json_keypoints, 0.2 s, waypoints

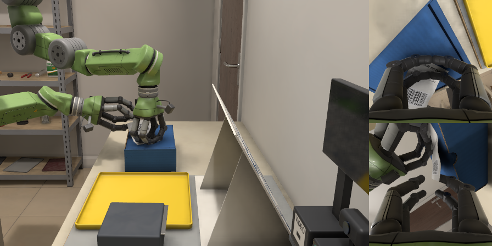R 448 24 131, 96 17 -24, -29 47 -83, 24, tips 19 -18 146, 18 22 147, -18 17 147, -18 -18 147. L 515 -56 67, 1 0 -100, -61 -79 -1, 0, tips 18 8 129, 18 -4 128, -18 -6 129, -18 6 129. Base. Camera 582 -1134 456, 4 96 -29, 100 -3 1
{"right": {"points": [333.7, 3.4, 159.4, 454.8, 13.9, 149.3, 442.1, 34.4, 112.8], "thumb": [18.6, -18.1, 146.2], "index": [18.4, 21.8, 147.2], "middle": [-18.4, 17.4, 146.6], "ring": [-18.4, -17.6, 146.7]}, "left": {"points": [514.6, -56.1, 187.3, 509.2, -63.6, 67.2, 521.4, -47.7, 67.3], "thumb": [18.3, 8.3, 128.8], "index": [18.4, -3.7, 128.5], "middle": [-18.4, -5.6, 129.0], "ring": [-18.4, 5.6, 128.8]}, "base": [0.0, 0.0, 0.000]}

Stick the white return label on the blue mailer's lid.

{"right": {"points": [319.3, -24.0, 175.0, 444.4, -21.0, 173.3, 422.8, 11.9, 114.5], "thumb": [18.6, -32.3, 146.2], "index": [18.4, 37.8, 145.2], "middle": [-18.4, 32.2, 146.6], "ring": [-18.4, -32.3, 146.7]}, "left": {"points": [513.8, -54.2, 179.7, 507.3, -62.0, 59.7, 519.5, -46.1, 59.7], "thumb": [18.3, -6.5, 118.9], "index": [18.4, 17.4, 112.5], "middle": [-18.4, 17.0, 112.0], "ring": [-18.4, -17.3, 112.0]}}
